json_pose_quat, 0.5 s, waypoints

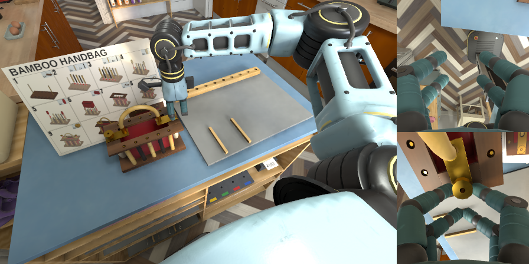R 475 -175 148, 0 0 -100, 94 -35 0, 19, tips 18 -18 130, 19 17 131, -19 6 127, -19 -7 127. L 343 280 370, 0 0 -100, 0 -100 0, 40, tips 19 28 131, 19 -28 131, -19 -28 131, -19 28 131. Base. Head -31 54. Camera 117 -37 559, 51 -30 -81, -51 -86 0
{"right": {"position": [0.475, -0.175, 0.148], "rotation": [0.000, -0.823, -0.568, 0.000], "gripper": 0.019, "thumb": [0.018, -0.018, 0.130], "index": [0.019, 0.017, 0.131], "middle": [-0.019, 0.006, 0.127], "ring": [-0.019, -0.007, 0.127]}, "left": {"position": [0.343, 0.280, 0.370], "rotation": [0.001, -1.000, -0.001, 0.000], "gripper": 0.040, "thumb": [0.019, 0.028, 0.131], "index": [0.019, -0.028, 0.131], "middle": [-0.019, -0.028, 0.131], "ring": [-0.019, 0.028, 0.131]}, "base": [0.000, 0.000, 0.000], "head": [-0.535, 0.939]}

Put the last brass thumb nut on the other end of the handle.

{"right": {"position": [0.465, -0.166, 0.147], "rotation": [0.000, -0.965, -0.264, 0.000], "gripper": 0.004, "thumb": [0.018, -0.008, 0.127], "index": [0.019, 0.000, 0.124], "middle": [-0.019, 0.003, 0.126], "ring": [-0.019, -0.003, 0.126]}, "left": {"rotation": [0.000, -1.000, -0.001, 0.000], "index": [0.019, -0.028, 0.132], "middle": [-0.019, -0.028, 0.132], "ring": [-0.019, 0.028, 0.132]}}
